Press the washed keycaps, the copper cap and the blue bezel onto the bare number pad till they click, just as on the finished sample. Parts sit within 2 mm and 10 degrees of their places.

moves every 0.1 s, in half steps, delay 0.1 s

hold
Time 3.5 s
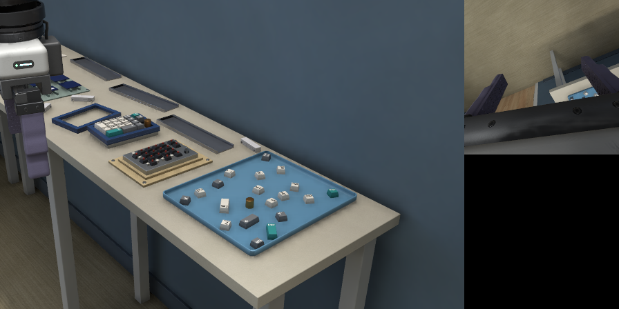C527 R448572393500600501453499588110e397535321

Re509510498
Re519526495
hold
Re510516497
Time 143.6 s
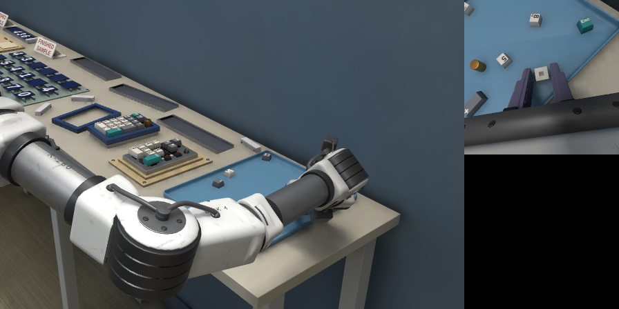C527 R541645483490571570599500514017e483593379

hold
R500496500
R500488500500502500495
R500484500493500500500
R500484500483496498500
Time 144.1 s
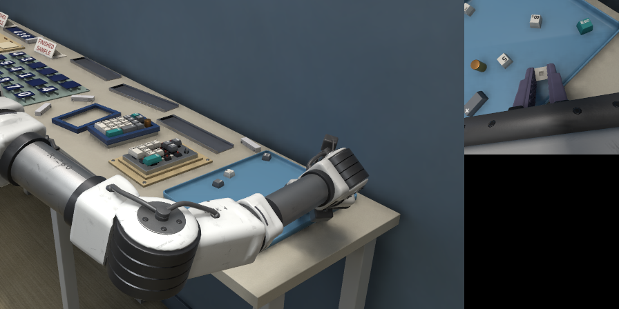C527 R542644483491571570599500513017e483592379

R497492502464490495500
R495502504439486489500
R494504505419482484500
R497504502413480479500
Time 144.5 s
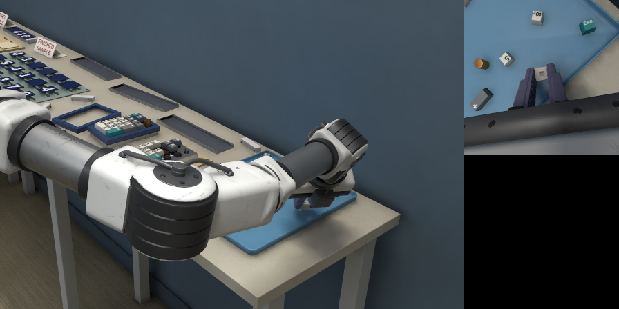C527 R541643484490589545598500520017e492573390

R498502501415478477500
R498502501417478473500
R498500501418480469500
R500500503419480466500
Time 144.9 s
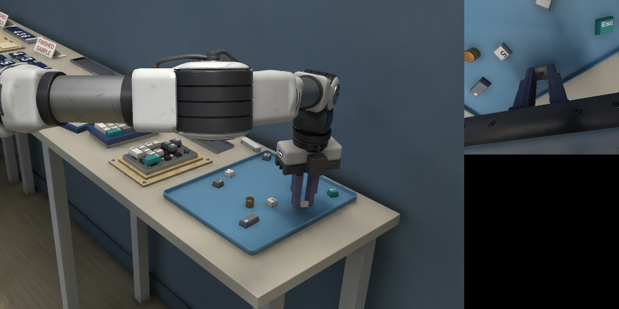C527 R540643484504599488594501534017e499556418

R500500503428482469500
R500500503445486474500
R500500500463490481500
R500500500477494490500
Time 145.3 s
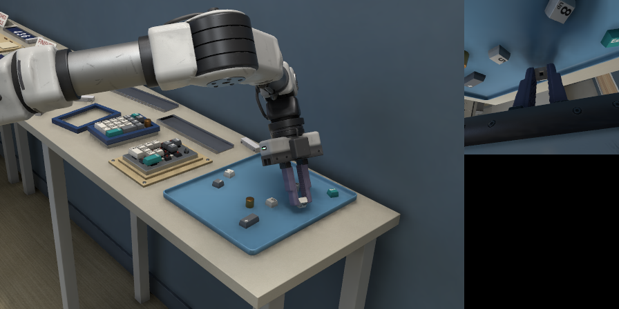C527 R540642485525582448590500544017e499553440

R497506500489496496500
R499512498
R500516500
R500512500
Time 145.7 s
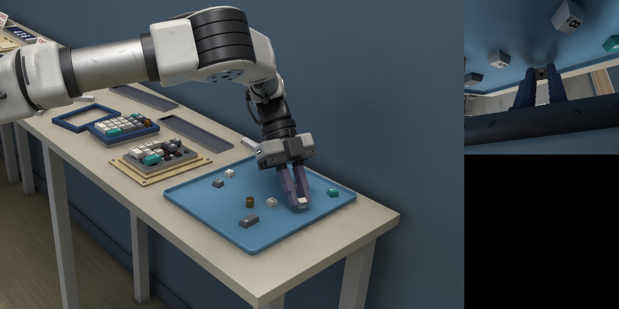C527 R540644485529577443589500546017e498555443

hold
R498504501500500500500
hold
hold
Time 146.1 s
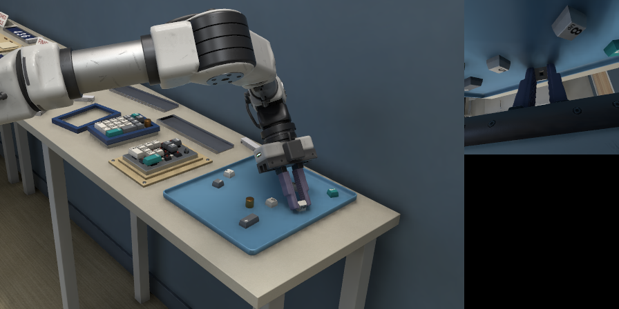C527 R540645485530577443589500546017e499555443

R500500500
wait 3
R500500500500500500510
R500500500500500500509
hold
hold
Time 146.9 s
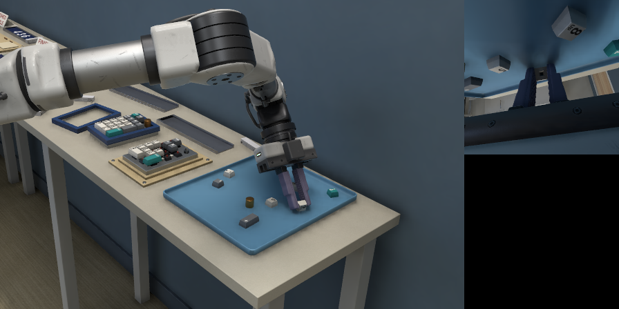C527 R540645485529577443589500546017e499555443

hold
hold
R500498500504500502500
R500492500515500509500
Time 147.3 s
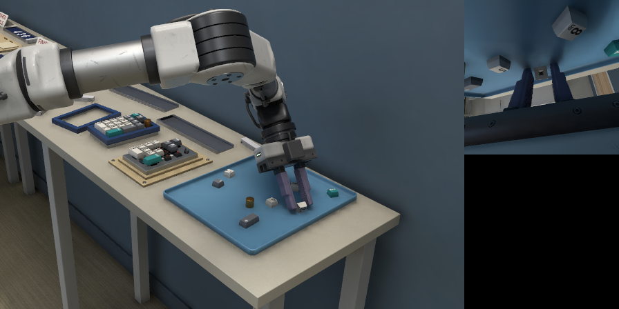C527 R540645485529577444589500546026e499555442

R499488498536502520500
R500488497564502534500
R500490497587502547500
R500490497597500551500
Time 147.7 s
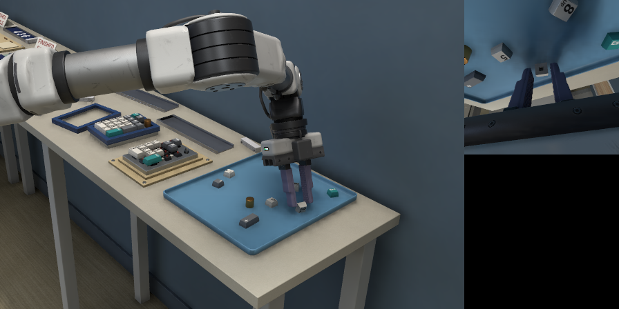C527 R540643485510597477589501546026e499554420

R503488500600502552500
R503488500599502550500
R504488499591502546500
R503490498574500537500
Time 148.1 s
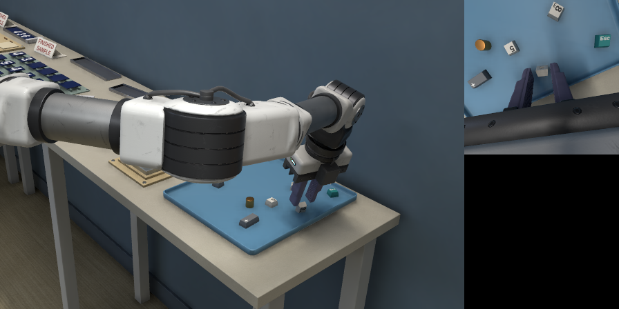C527 R540640484478589541589501546026e494575393

R503494500554500527500
R501498502532500516500
R500500500517500509500
hold
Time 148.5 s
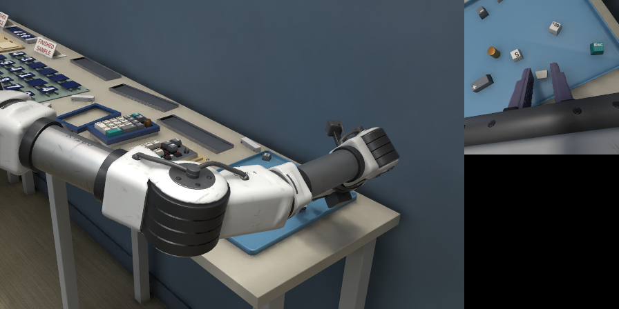C527 R541640484467571562589500546026e490588390

hold
hold
R498512504500508500500
R498522507499514498500
R495526506500512500500
